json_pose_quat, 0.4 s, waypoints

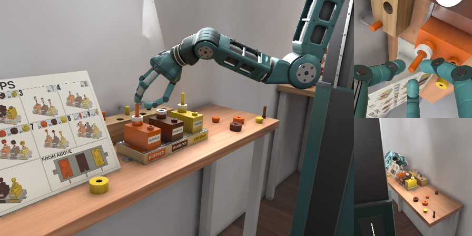R 495 -250 163, 56 -20 -80, -5 96 -27, 25, tips 0 -21 152, 18 10 152, -19 11 152. Base. Camera 854 586 397, -47 -83 -30, -87 48 4
{"arm": {"position": [0.495, -0.250, 0.163], "rotation": [0.288, -0.064, 0.947, -0.124], "gripper": 0.025, "thumb": [0.000, -0.021, 0.152], "index": [0.018, 0.010, 0.152], "middle": [-0.019, 0.011, 0.152]}, "base": [0.000, 0.000, 0.000]}

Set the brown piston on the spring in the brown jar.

{"arm": {"position": [0.445, -0.257, 0.193], "rotation": [0.205, -0.021, 0.975, -0.082], "gripper": 0.026}, "base": [0.000, 0.000, 0.001]}
